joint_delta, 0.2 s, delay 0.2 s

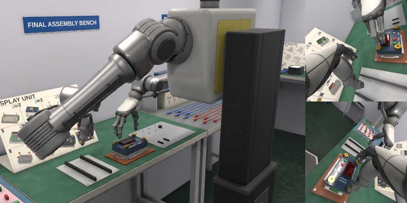R joints 47 41 -78 123 50 -49 3, 438 10 902, 0 0 -100, 4 100 0, 89, tips 10 -4 134, 26 106 136, 7 98 135, -11 43 71. L joints 20 52 -47 125 41 -57 13, 506 180 909, 0 0 -100, -64 77 0, 84, tips 11 -1 133, 26 -101 135, 7 -101 135, -11 -43 71. Torso joints 845. Base. Camera -497 898 1418, 64 -72 -28, -75 -66 0

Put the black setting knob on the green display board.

R510644497501652595336468t503518500i500482500m500483500r500500500 L500500500500500500500501t500500500i500500500m500500500r500500500 B500500500
